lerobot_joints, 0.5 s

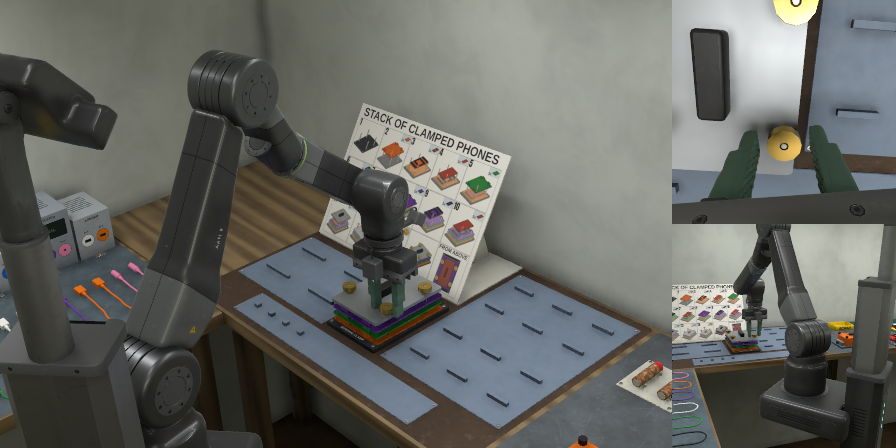R joints 30 41 88 0 52 2, 456 -303 72, 0 0 -100, -53 -85 0, 39. Torso joints 472. Camera -1004 -496 1038, 87 16 -47, 15 -99 -7
{"j1.pos": 29.9, "j2.pos": 40.6, "j3.pos": 87.7, "j4.pos": 0.0, "j5.pos": 51.7, "j6.pos": 2.3, "grip.pos": 35, "t1.pos": 472.1}

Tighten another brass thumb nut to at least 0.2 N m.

{"j1.pos": 29.9, "j2.pos": 40.6, "j3.pos": 87.6, "j4.pos": 0.0, "j5.pos": 51.9, "j6.pos": -14.2, "grip.pos": 0, "t1.pos": 472.1}
